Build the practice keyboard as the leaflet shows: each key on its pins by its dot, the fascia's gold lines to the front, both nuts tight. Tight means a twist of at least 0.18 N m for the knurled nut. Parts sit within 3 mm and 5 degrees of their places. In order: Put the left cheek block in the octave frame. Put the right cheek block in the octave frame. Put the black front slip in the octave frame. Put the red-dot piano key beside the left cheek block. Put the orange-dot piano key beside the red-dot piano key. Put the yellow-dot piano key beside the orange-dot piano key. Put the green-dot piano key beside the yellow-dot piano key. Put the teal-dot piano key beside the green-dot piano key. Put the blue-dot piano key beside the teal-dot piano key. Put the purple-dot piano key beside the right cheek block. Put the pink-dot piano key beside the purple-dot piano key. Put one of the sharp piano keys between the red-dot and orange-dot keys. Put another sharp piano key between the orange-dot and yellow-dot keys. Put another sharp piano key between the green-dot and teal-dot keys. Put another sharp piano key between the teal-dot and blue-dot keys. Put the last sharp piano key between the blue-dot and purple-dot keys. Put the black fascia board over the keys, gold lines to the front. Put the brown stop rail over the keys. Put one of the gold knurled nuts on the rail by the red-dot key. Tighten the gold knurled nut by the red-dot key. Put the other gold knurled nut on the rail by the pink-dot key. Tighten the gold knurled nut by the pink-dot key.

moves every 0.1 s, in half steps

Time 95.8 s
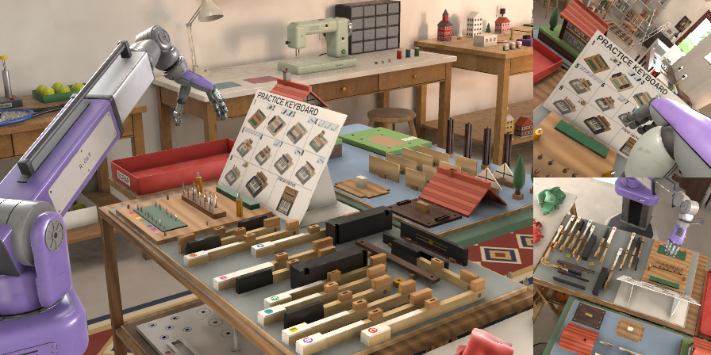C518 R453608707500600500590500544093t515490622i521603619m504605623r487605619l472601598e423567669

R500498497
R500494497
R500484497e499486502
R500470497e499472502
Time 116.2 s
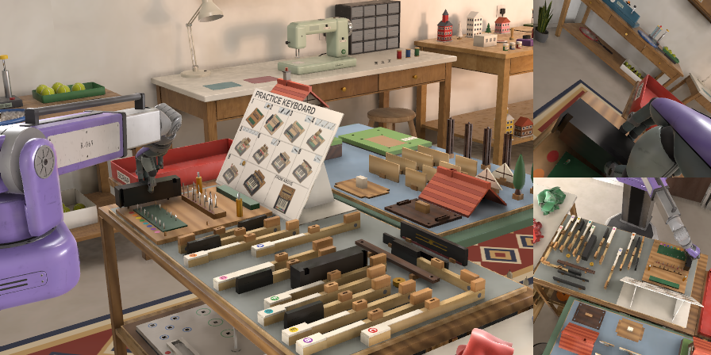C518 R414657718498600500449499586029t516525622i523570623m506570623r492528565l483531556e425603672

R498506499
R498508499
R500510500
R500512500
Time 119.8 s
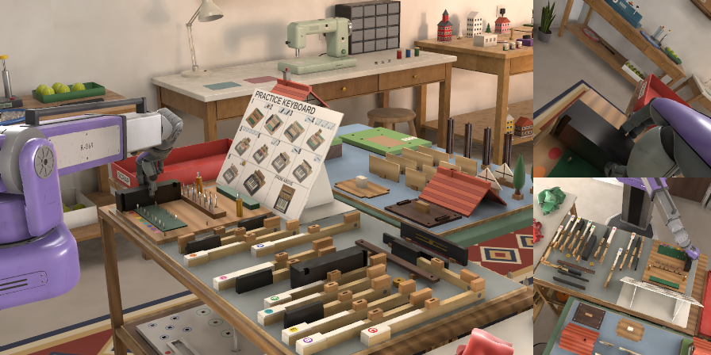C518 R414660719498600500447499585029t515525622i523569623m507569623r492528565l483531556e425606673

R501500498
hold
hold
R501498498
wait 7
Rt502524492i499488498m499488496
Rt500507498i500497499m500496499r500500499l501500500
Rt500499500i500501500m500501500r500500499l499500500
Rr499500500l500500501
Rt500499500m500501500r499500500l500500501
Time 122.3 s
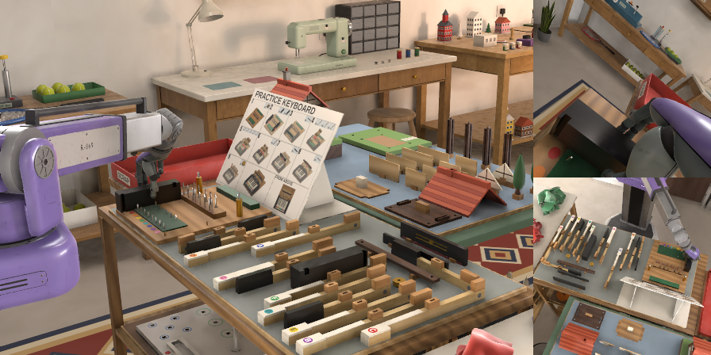C518 R414660719498600500447499585048t515516622i524579623m507579623r491531576l483531568e425606673

R509458489t500498500i500502500m500502500l500501502
R533450465500498500500l500501502
R560454438
R578470419
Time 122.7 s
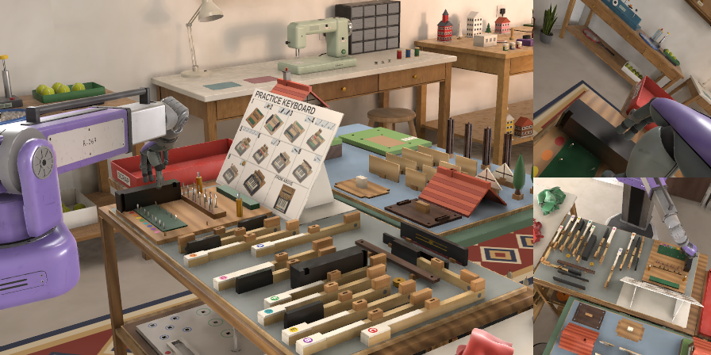C518 R421651712498600500447499585051t515514622i524580623m507581623r491531578l482532570e431598667

R588486409
R594496406
R594498406498500499500
R593500403
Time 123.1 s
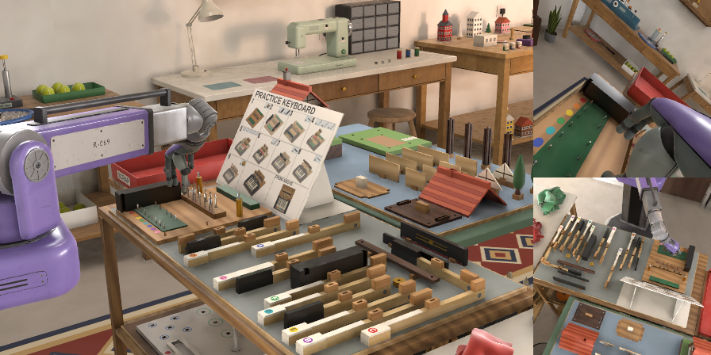C518 R440649693498600500447499585052t515514622i524581623m507581623r491531578l482532570e446596649

R592500405
R591500406
R594500406
R594500406
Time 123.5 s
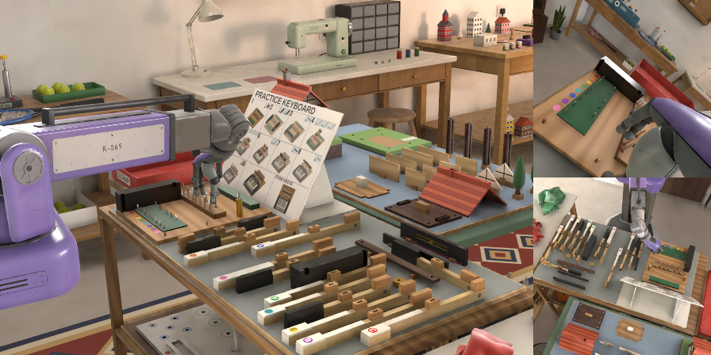C518 R460649673498600500447499585052t515514622i524581623m507581623r491531578l482532570e462597632

R592500405498498499500
R593498403
R594498406
R595500404
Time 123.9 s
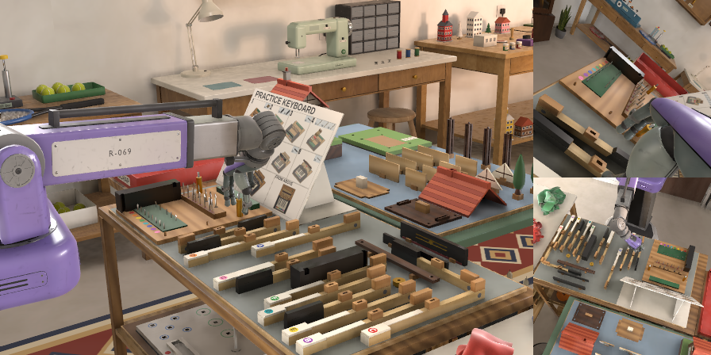C518 R477649656499600501446499584052t515514622i524581623m507581623r491531578l482532570e479597616

R595500404
R593500403
R592500405
R594500406
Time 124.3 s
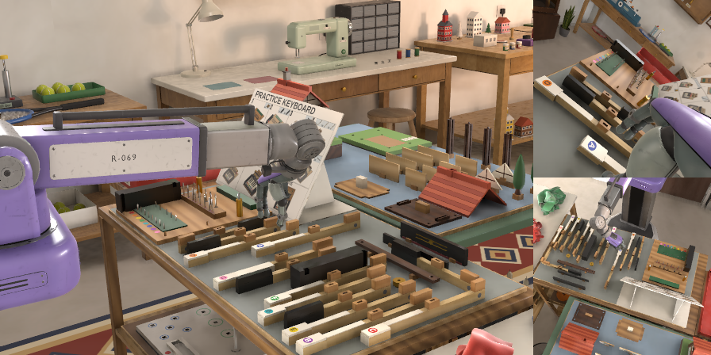C518 R500649633499600501446499584052t515514622i524581623m507581623r491531578l482532570e496597600

R592500407
R589500408
R588502409
R582508417500500497500
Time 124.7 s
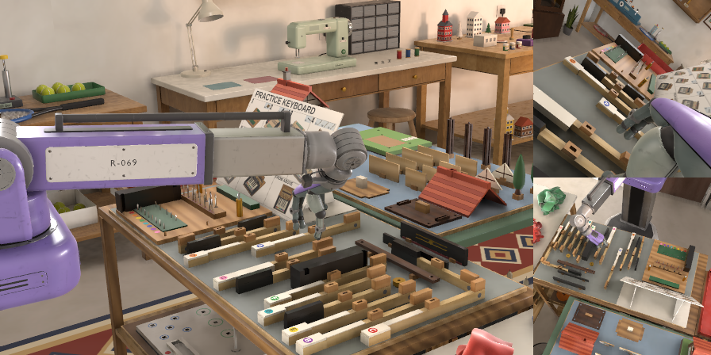C518 R519649614499600501446499584052t515514622i524581623m507581623r491531578l482532570e514597585

R569514430
R546524452
R523530475
R508520491
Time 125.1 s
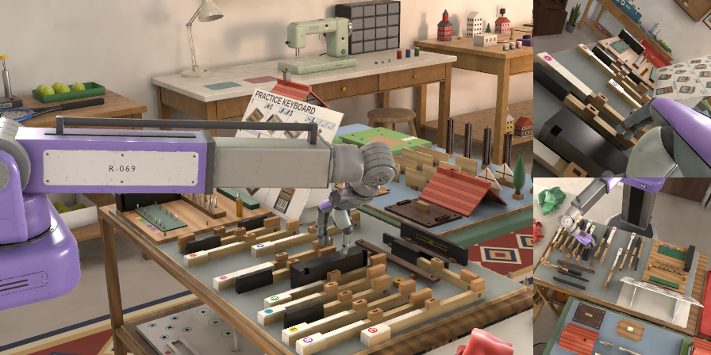C518 R530654603499600501446499584052t515514622i524581623m507581623r491531578l482532570e523601576

hold
hold
hold
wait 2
R496500499
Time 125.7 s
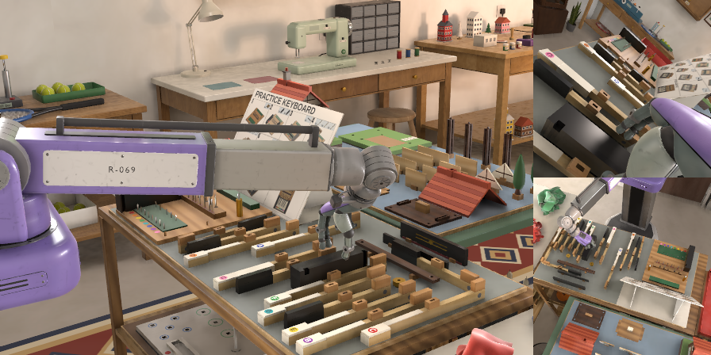C518 R530655603500600500446500584052t515514622i524581623m507581623r491531578l482532570e524602576

hold
hold
R500500500
R500512500
R499526502
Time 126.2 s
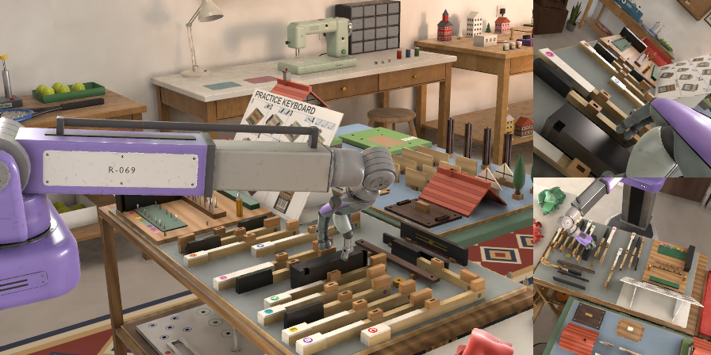C518 R530657603500600500446500584052t515514622i524581623m507581623r491531578l482532570e523603576

R497532500500502500500
R497528500
R498516499
hold
